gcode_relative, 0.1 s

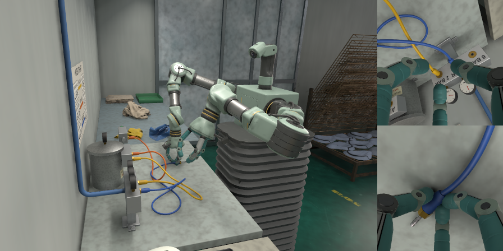R 420 -161 14, 0 0 -100, 18 -98 0, 8, tips 0 -17 146, 5 8 143, -6 7 142. L 482 273 234, 48 6 -88, 4 100 9, 31, tips 0 23 147, 21 -12 147, -21 -12 147. Base. Camera 729 1090 608, -28 -92 -29, -96 28 3

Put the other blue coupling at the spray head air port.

T1 G91 G1 X-0.8 Y-5.2 Z10.5 A0.1 B-0.2 C3.0 S15.5
T2 G91 G1 X0.2 Y0.3 Z-0.2 A0.0 B0.0 C0.0 S31.5
